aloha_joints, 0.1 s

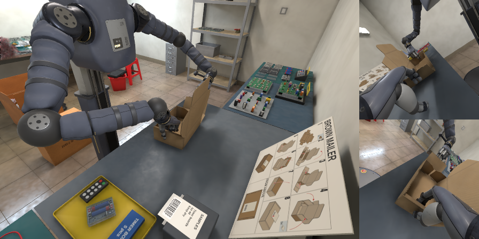R joints 35 48 -62 112 70 -58 -34, 393 -120 49, 0 -6 -100, 10 99 -6, 3, tips 16 36 124, 23 54 124, 7 54 123, -10 43 56, -22 42 51. L joints 46 58 -77 72 147 -70 -116, 433 265 48, -5 -46 -89, 9 88 -46, 55, tips 15 -12 125, 24 -82 125, 6 -82 125, -10 -40 66, -21 -39 60. Torso joints 766. Base. Camera 630 -656 557, -26 77 -58, 94 35 5
[0.798, 1.020, -1.353, 1.260, 2.568, -1.216, -2.021, 0.58, 0.015, -0.012, 0.125, 0.024, -0.082, 0.125, 0.006, -0.082, 0.125, -0.010, -0.040, 0.066, -0.021, -0.039, 0.060, 0.605, 0.842, -1.089, 1.947, 1.228, -1.006, -0.601, 0.03, 0.016, 0.036, 0.124, 0.023, 0.054, 0.124, 0.007, 0.054, 0.123, -0.010, 0.043, 0.056, -0.022, 0.042, 0.051, 0.766, 0.000, 0.000, 0.000]

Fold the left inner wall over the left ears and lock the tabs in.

[0.670, 0.940, -1.209, 1.201, 2.596, -1.278, -2.055, 0.58, 0.015, -0.011, 0.125, 0.024, -0.082, 0.125, 0.006, -0.082, 0.125, -0.010, -0.039, 0.066, -0.021, -0.039, 0.060, 0.604, 0.842, -1.089, 1.947, 1.227, -1.004, -0.600, 0.00, 0.022, 0.068, 0.108, 0.020, 0.037, 0.115, 0.005, 0.038, 0.112, -0.010, 0.043, 0.056, -0.022, 0.042, 0.051, 0.767, 0.000, 0.000, 0.000]
